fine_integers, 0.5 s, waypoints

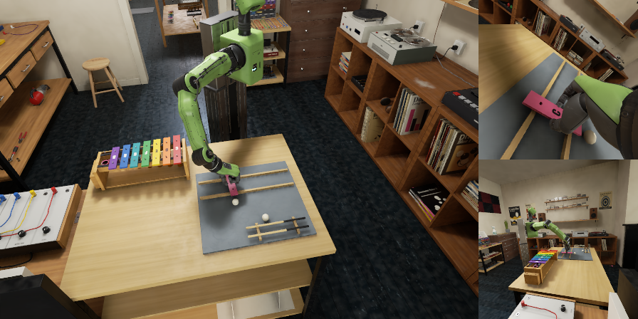R 403 -509 34, 0 1 -100, 60 80 1, 14, tips 15 26 124, 16 66 125, 6 43 72, -10 40 64. Base. Camera 1042 -1121 981, -51 53 -68, 74 67 -3
40287,-50908,3384,-9883,-29797,-171,1398,1511,2572,12395,1630,6609,12511,621,4330,7186,-982,4037,6351,0,0,0

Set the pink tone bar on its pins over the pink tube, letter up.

42261,-53204,6964,-12307,-29458,-1739,0,1694,4841,11707,1842,4321,11703,630,4336,6623,-982,4028,5926,-1,0,6
